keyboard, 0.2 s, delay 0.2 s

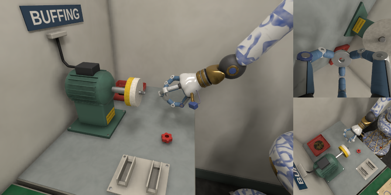R 67 311 544, -76 57 31, -53 -82 22, 41, tips 0 -30 133, 24 14 132, -24 14 132. Base. Camera 427, 0 51 86, 100 0 0

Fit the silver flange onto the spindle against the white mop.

> a12 r11 s16 i3 q1 j7 x15
